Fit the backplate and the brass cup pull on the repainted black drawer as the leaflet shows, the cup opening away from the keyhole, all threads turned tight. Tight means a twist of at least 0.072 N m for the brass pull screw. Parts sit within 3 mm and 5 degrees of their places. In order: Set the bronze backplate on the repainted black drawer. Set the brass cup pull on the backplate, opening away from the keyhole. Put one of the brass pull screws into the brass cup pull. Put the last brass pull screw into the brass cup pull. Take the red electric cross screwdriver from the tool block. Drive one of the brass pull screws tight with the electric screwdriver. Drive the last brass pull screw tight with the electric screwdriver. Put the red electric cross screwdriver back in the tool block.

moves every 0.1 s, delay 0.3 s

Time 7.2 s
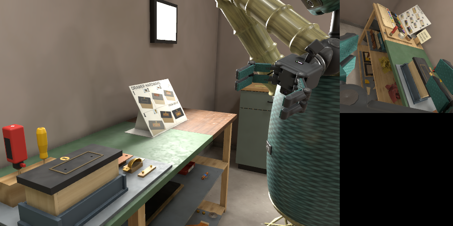C514 R546523383416532456447467578112e544442497

hold
B505500506
B515500521
R498501499 B525501536
B529501541
B525501533
B513500517
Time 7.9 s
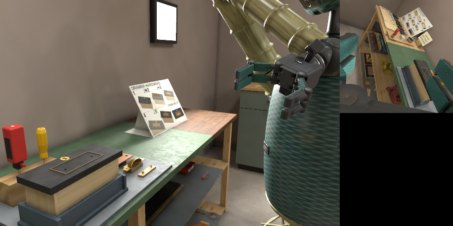C514 R544523379419532451442467575112e535442492

R503498501
hold
hold
hold
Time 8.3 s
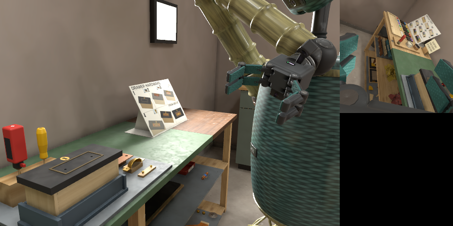C514 R541523374422532446438467571112e525442487

hold
hold
hold
hold
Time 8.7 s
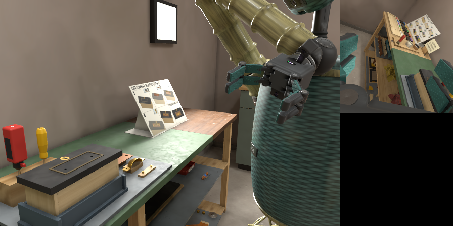C514 R541523374422532446438467571112e525442487

R492501510503501499500
R483502521507503498500
R474503531510504496500
R469505536513504495500
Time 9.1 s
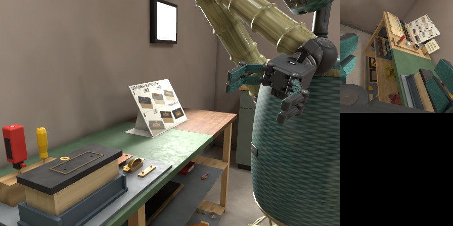C514 R540523375422533447438466571112e525442490

R467505539514505495500
R466505541514506496500
R466505541514506495500
R466505541514506495500e498513543
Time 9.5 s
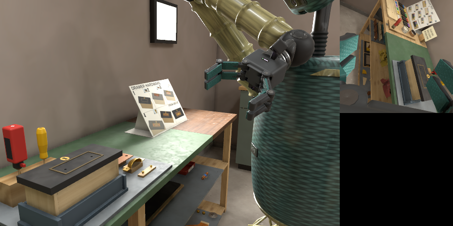C514 R527525391421547459440457567112e522445509

R466505541514506495500e498513539
R466506541515505495500e500512535
R467507540514505495500e501513534
R467508540512504494500e500517535
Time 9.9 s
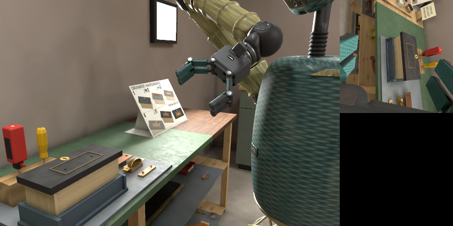C514 R512527409423559477441448562112e521451528

R466510540508502493500e499524543
R467511540504500491500e499531550
R468512540502499490500e501536551
R467512539501499490500
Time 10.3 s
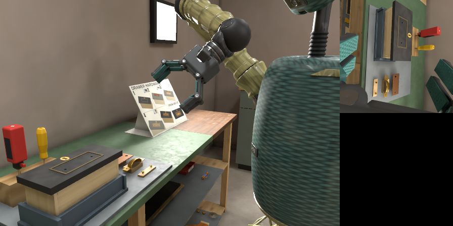C514 R497531426428569491438444555112e521459546

R467514538502499490500
R468515538502498491500
R468515539502498491500
R468515539502499490500e506531531
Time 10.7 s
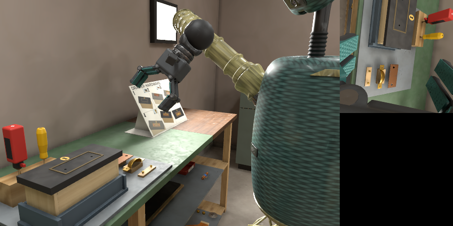C514 R483537444441580491429453552112e522475567

R469519537502499490500e504530525
R470524535502498490500e503529522
R473529532498498491500
R475533530494498492500
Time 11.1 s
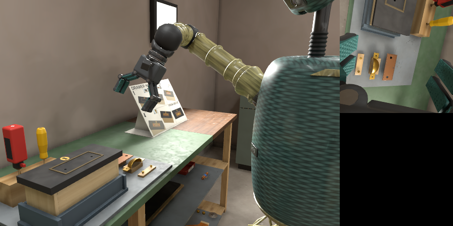C514 R468545460454588492421463549112e524489581

R478538527492498493500
R480541523491498494500
R482543521490498495500
R483544520490498495500
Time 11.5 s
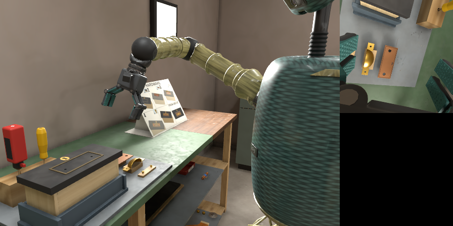C514 R457560474467593484415478548112e527504592

R484542519491498494500e506536515
R485538517492498495500e505530511
R489529512494498496500e504522508
R493518508496499498500e503514505
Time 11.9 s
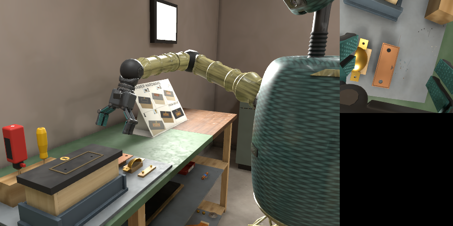C514 R450579483476592469412493547112e530519599

R496510504498500499500
hold
hold
hold
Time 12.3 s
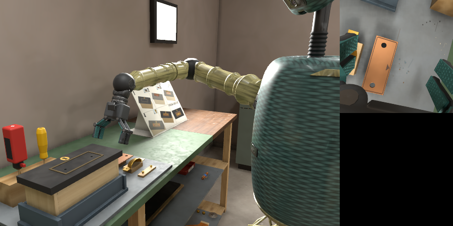C514 R446588487481591462411500546112e531526602

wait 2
R501499499
hold
R500499499
hold
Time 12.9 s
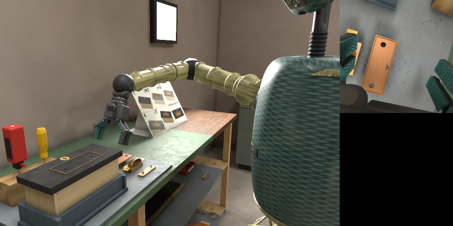C514 R446588487481591463411500546112e531526602

hold
R507510499500500500460
R514520499500501500460
R515524499500501500460
R513523498500501500479
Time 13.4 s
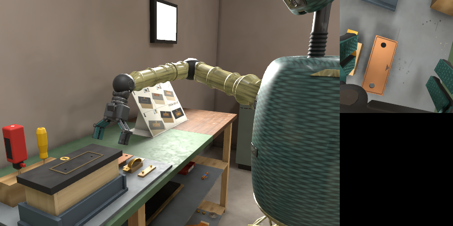C514 R446588486481591463411500546112e532526602

R506520495
R501516494
R499509496
hold
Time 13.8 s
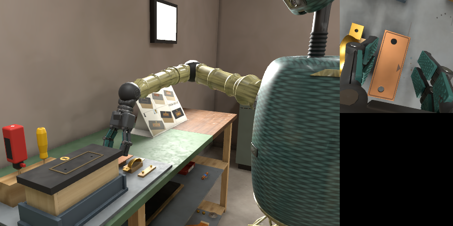C514 R452599486480591463412500547066e533529603

hold
hold
hold
R499499500500500500474
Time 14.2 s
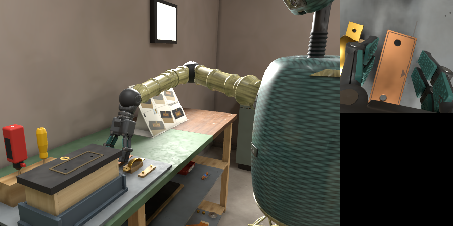C514 R452602485480591463412500547066e532530603

hold
hold
hold
R501498499
R501488499
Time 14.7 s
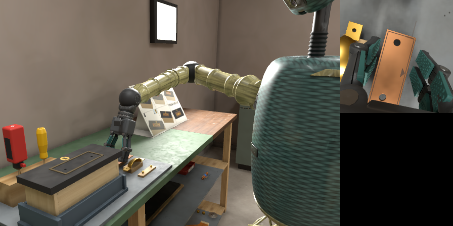C514 R452602485480591463412500547051e532530603

R500476498
R500467496
R499462492e498488497
R499457489
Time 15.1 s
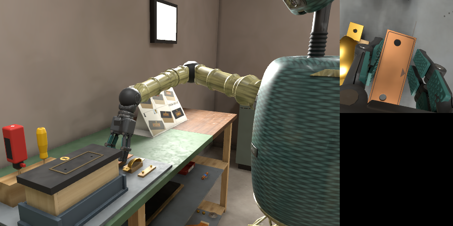C514 R452600485480591463412500547051e532529603

R498454486
R497452481500499500500
R497456476
R496466468
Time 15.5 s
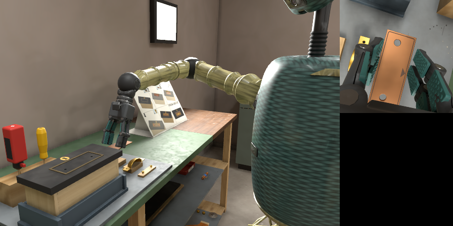C514 R451581481480591463412500547051e531521600

R494477459
R493489453e468488469
R493497450
R493501450
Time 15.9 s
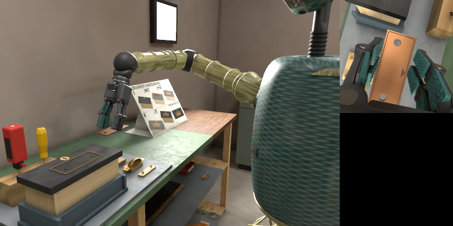C514 R450564469481591463411500546051e522511591

R493502450
R493502450
R493503451499499500500
R493502454
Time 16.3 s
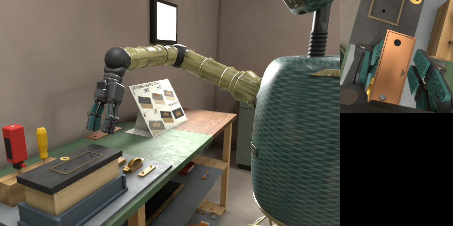C514 R446563448481591463411500546051e508506575

R494502459
R496501469
R497501479500500501500e489501482
R498500490
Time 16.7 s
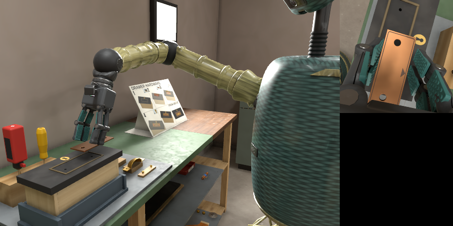C514 R443564427482591463411501546051e497503558

hold
hold
R501499500
R500500499
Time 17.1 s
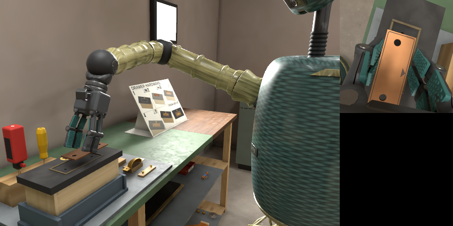C514 R442565419481591463411500546051e494503553

R496504495
R491507490500501500500
R490508489
R492508490
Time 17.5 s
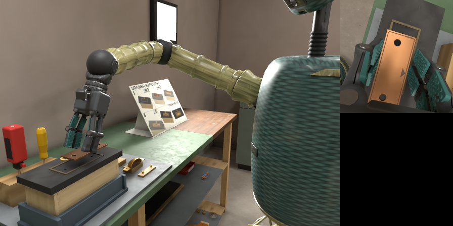C514 R442565419481591462411500546051e494503553

R496507495
R499506499
R500504500
hold
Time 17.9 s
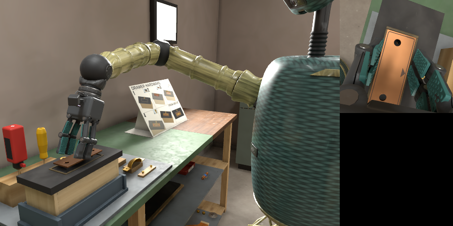C514 R438569414481591463411500546051e491505548

hold
hold
R500499499500501501500
hold
R501499500500500500500
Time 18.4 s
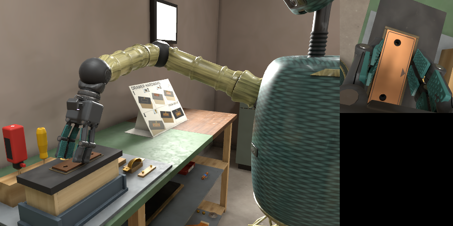C514 R438570415481591463411500546051e491505548

hold
hold
R500500499500500500517
hold
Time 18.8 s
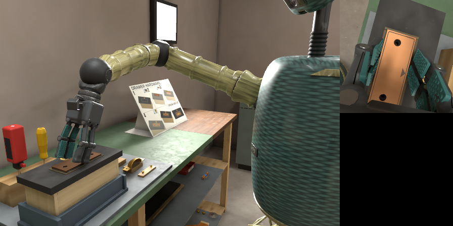C514 R438570414480591463412500547051e491505548

hold
hold
hold
hold
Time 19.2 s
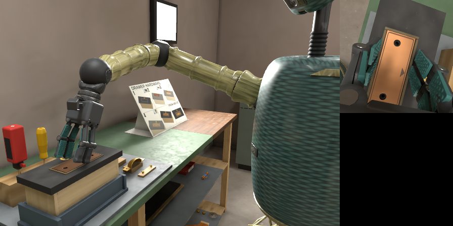C514 R438570414480591463412500547069e491505548

R501488501
R503476505501500500468
R510475519504501502500
R517483534506501505500
R521491543508501506500
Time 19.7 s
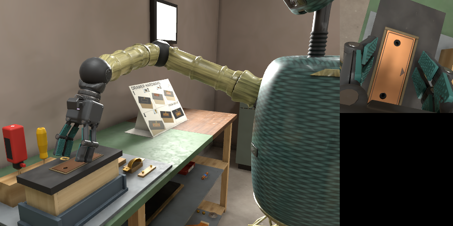C514 R438567415480591463412500547068e492503549

R522496546509501506500
R523499546509502506500e527490531
R523499547509502505500
R523503548510501505500
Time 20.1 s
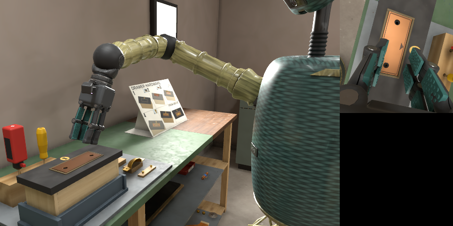C514 R446560430473592472413489548036e503495561

R523507547510501505500
R522514544508501500500
R521521543507500494500e519512527
R520528540506500489500e514518524
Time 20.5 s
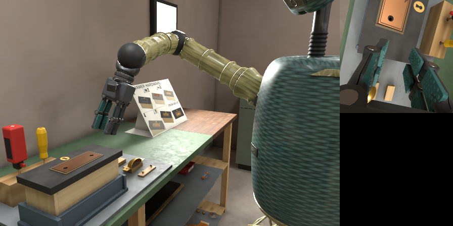C514 R455561451464592484415474547036e515492574

R519533537505500486500
R518536534504499485500
R518537533504499486500
R516535532504499487500
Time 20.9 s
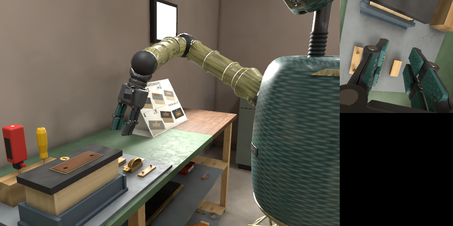C514 R465571469472596493413479545036e522499585

R515532528503500488500
R512525521503500490500
R508516515502500494500
R504508507501500497500
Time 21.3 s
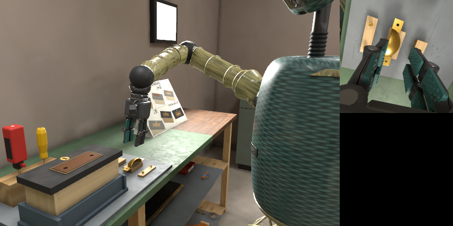C514 R472586483492600497410494543036e526507592

hold
hold
R503508504501502500500
R506516510501503500500e505511508
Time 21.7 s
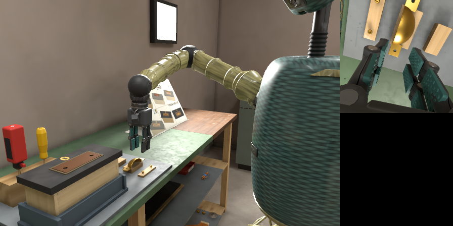C514 R475592489500600499410500543036e527509594

R507519511500503500500
R505519508500503500500
R503517503
R501514500
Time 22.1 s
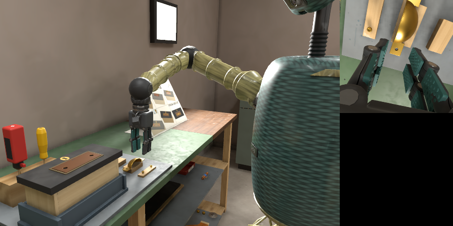C514 R476597492500600500411500545036e529513597

R500508500
hold
hold
hold
